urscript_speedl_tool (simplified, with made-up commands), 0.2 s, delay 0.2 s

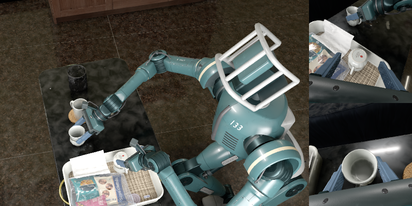R -255 1432 1094, -71 63 -30, -39 0 92, 66. L -32 1361 945, -52 65 56, 74 1 68, 86. Camera 1483, 4 74 67, 100 -5 0

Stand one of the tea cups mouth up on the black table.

right: speedl(in_tool([0.004, 0.000, -0.003, 0.00, 0.00, 0.00]), a=5)
right: rq_move(47)
left: speedl(in_tool([-0.033, -0.003, 0.104, 0.00, 0.00, 0.00]), a=5)
left: rq_move(55)
